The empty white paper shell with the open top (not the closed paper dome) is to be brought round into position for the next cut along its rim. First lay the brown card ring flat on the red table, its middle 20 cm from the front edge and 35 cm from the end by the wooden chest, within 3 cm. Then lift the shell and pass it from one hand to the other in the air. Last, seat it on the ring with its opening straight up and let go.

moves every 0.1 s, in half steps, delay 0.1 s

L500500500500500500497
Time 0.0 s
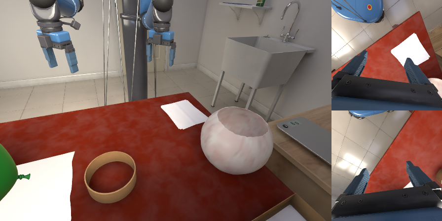C535 R409565401500600500593500462094e394515479 L499566432500600500592500462094e481532506

L493500484496500502500
L480500457492498504491
L469500432488498503500
L462500414484498505495
L457500406482496507500
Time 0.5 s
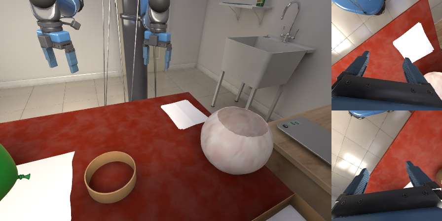C535 R409566401500600500593500462094e394515479 L494566421498600493593499463080e482533501

L457500402482496507494
L457500402480496507500
L457500404480496507495
L457498404480496507500
L457498402480498507495
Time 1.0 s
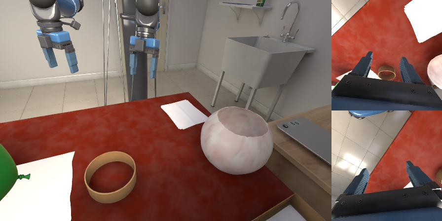C535 R409566401500600500593500462094e394515479 L482566394492597475594499467069e484533486

L457500402480498507500
L457498402480496507494
L457498402480496507500
L457498404480496507495
L457498404480496507500
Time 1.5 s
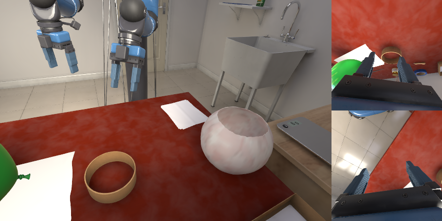C535 R409566401500600500593500462094e394515479 L470566366488590458595499470053e483531471

L457498404480498507495
L459498404480498507500
L461496406482496507497
L466496418484496505500
L473498439486498503500
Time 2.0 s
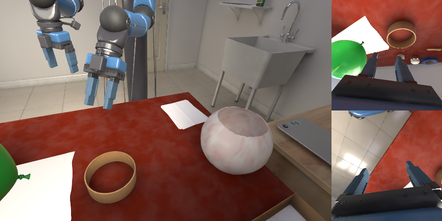C535 R409566401500600500593500462094e394515479 L458566340484580442596500473045e479525455

L484498463490498502500
R500498502 L497498486496500502500
hold
hold
L500500502
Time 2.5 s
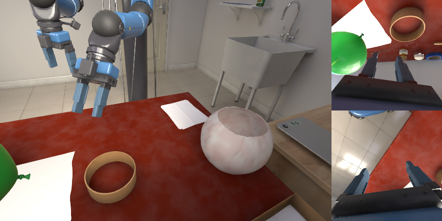C535 R409565401500600500593500462094e394515479 L455566333483577438596500474045e477522449

hold
R500502500
R500510500e500510500 L500508500e500510500
R500522500e500526500 L500524500e500526500
R500536500e500538500 L502538500e500538500
R500548500e500542500 L500548500e500542500
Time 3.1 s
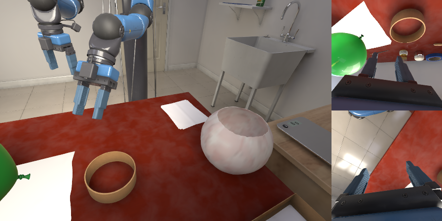C535 R409568401500600500593500462094e394517479 L455568333483577438596500474045e477524449

R500550500e500542502 L500550500e500542500
R500546500e500542500 L500546500e500540500
R500542500e500540500 L500542502e500540500
R500536502e500540500 L500536502e500540500
R500536502e500540500 L500536502e500540500
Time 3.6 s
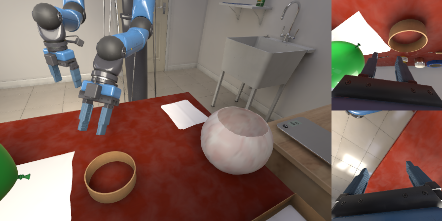C535 R409582401500600500593500462094e394529479 L455582333483577438596500474045e477536449

R500538500e500540500 L500538500e500540500
R500532500e500540500 L500532500e500540500
R500520500e500532498 L500520500e500534500
hold
hold
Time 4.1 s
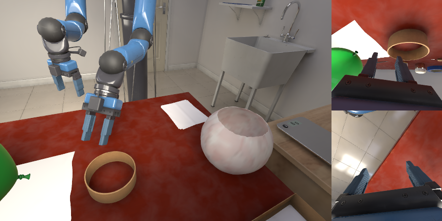C535 R409591401500600500593500462094e394540479 L455591333483577438596500474045e477547449

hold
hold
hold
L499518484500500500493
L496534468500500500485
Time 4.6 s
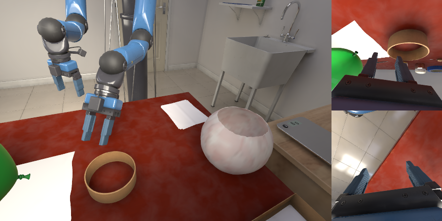C535 R409590401500600500593500462094e394540479 L455591333483577438596500474045e477547449

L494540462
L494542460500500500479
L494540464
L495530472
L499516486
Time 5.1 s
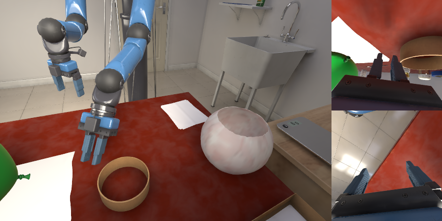C535 R409591401500600500593500462094e394540479 L454602323483577438596500474024e476538437

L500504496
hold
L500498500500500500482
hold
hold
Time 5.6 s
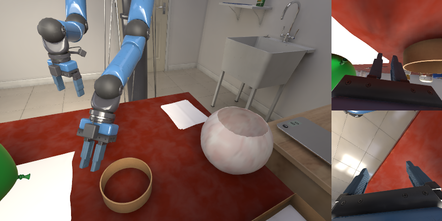C535 R409590401500600500593500462094e394540479 L454604321483577438596500474024e475536433

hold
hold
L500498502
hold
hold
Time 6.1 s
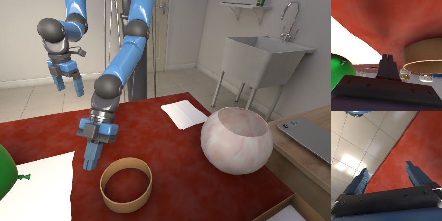C535 R409591401500600500593500462094e394540479 L454604321483577438596500474002e475536433

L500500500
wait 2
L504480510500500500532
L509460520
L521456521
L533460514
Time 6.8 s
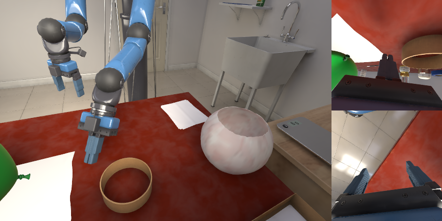C535 R409591401500600500593500462094e394540479 L455598324483577438596500474008e476539437

L544474500
L549492484
L537512476
L521524473
L507530476
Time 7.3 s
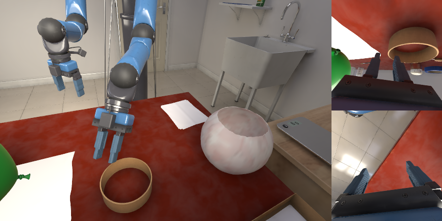C535 R409591401500600500593500462094e394540479 L466596321483577438596500473034e480540438

L499530480500498500492
L495528482
L495524484
L496514490
hold
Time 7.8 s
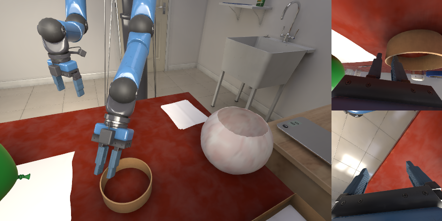C535 R409591401500600500593500462094e394540479 L466604316483577438597500474026e480531427

hold
L500498502500500500480
hold
hold
hold
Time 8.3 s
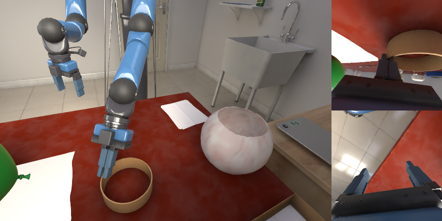C535 R409591401500600500593500462094e394540479 L465604316483577438597500474006e480530426

hold
L500500502500500500497
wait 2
L500500500500500500506
hold
L500496500
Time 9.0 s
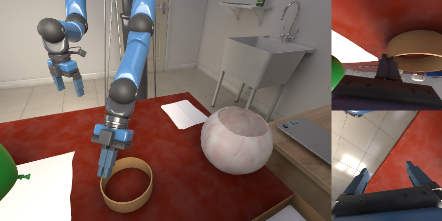C535 R409591401500600500593500462094e394540479 L465604316483577438597501474005e480530427

L500474504
L499450514
L498452540500494498500
L497466568498490500500
L494482588498488500500
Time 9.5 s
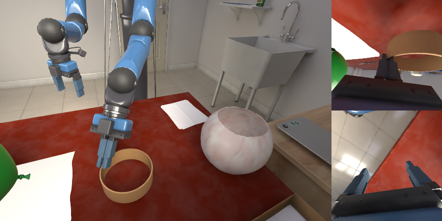C535 R409591401500600500593500462094e394540479 L465596320485577438597500476005e480538435

L493494598500486500500
L493502602500484500500
L493504602500484500500
L495502602500484500500
L493502602500486500500
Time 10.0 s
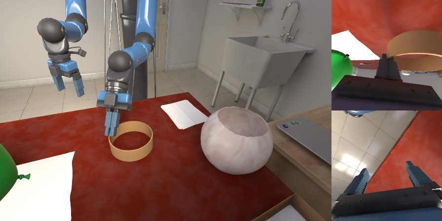C535 R409591401500600500593500462094e394540479 L463594346493577436599500489005e479553463

L493506600500486500500
L493510594500486500500
L495524570500490500500
L498540540500494500500
L499544516
